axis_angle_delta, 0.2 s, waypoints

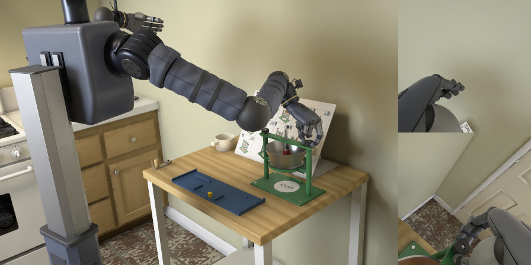R 494 -513 209, 0 0 -100, -11 -99 0, 20, tips 14 30 124, 24 65 125, 6 64 125, -10 42 56, -22 42 51. L 517 115 610, 59 -79 -19, -77 -62 16, 96, tips 15 12 123, 21 -106 124, 4 -106 125, -13 -107 122, -28 -104 102. Base. Camera -670 -989 693, 74 59 -33, 60 -80 -8

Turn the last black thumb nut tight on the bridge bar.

right position: 0.0 0.0 0.1; rotation: 0.00 0.00 1.00 11.5; gripper: 1.9; thumb: 0.0 -0.1 0.0; index: 0.0 0.1 0.0; middle: 0.0 0.1 0.0; ring: -0.1 0.0 0.0; little: 0.0 0.0 0.0
left position: 0.0 0.0 0.0; thumb: 0.0 0.0 0.0
base: 0.0 0.0 0.0
